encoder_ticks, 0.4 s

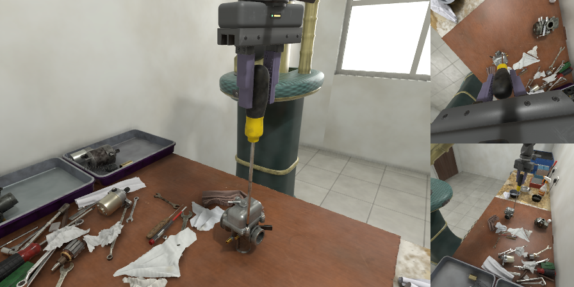R joints -26 48 12 58 -10 75 -35, 593 318 344, 0 -2 -100, 95 -31 1, 33. Torso joints 724. Camera 924 500 437, -71 -57 -41, -61 79 -3
1754,2597,2184,2708,1929,2904,1649,33,724

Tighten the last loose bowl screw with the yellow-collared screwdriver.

1738,2589,2141,2720,1962,2891,1826,23,724
